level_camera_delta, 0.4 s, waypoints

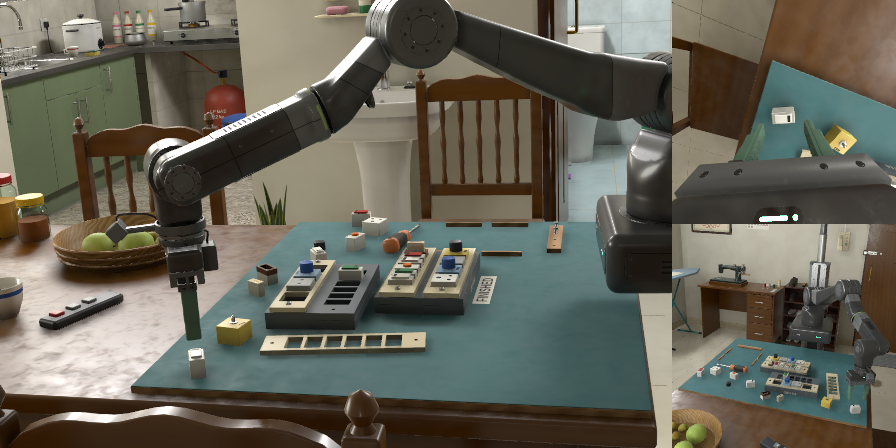R -236 484 1293, 1 100 0, -19 0 98, 56. Base. Camera 573, -2 26 96, 100 7 0

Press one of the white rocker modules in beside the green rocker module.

R502516499499500501500 B500500500
